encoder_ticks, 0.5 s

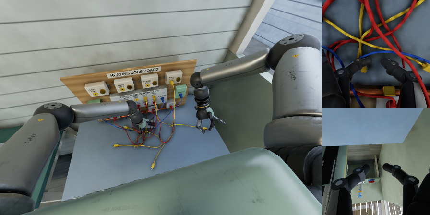R joints 104 44 -136 107 -79 25 -133, 328 -347 186, -57 -14 -81, 13 -99 8, 25, tips 0 -22 145, 23 102 129, 0 21 146, -23 103 129. L joints 73 13 -113 81 -55 -22 61, 529 35 19, 20 -3 -98, 10 100 -1, 14, tips 0 17 142, 23 -100 132, 0 -15 142, -23 -101 131. Torso joints 857. Base. Camera 128 -20 775, 58 -14 -80, -24 -97 0
3236,2545,500,3268,1145,2329,540,25,0,-22,145,23,102,129,0,21,146,-23,103,129,2883,2196,765,2971,1423,1793,2741,14,0,17,142,23,-100,132,0,-15,142,-23,-101,131,857,0,0,2048

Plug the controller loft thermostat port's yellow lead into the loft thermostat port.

3236,2545,500,3269,1145,2329,541,25,0,-22,144,23,102,129,0,21,146,-23,103,129,2882,2195,764,2970,1421,1792,2740,40,0,31,145,23,-104,128,0,-27,147,-23,-104,128,857,0,0,2048
